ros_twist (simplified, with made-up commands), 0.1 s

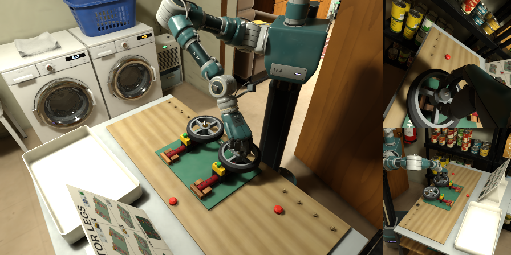R 465 -44 104, -1 -1 -100, 60 80 -1, 32, tips 15 23 124, 24 71 126, 6 70 125, -10 40 65, -22 40 59. Base. Camera 1060 118 703, -67 -39 -64, -47 88 -5

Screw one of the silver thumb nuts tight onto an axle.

twist: {linear: {x: 0.004, y: 0.004, z: -0.002}, angular: {x: -0.02, y: 0.01, z: 0.78}}
gripper: {position: 0.032}
thumb: {thumb_x: 0.000, thumb_y: 0.000, thumb_z: 0.000}
index: {index_x: 0.000, index_y: 0.000, index_z: 0.000}
middle: {middle_x: 0.000, middle_y: 0.000, middle_z: 0.000}
ring: {ring_x: 0.000, ring_y: 0.000, ring_z: 0.000}
little: {little_x: 0.000, little_y: 0.000, little_z: 0.000}
cmd_vel: {linear: {x: 0.000, y: 0.000}, angular: {z: 0.00}}
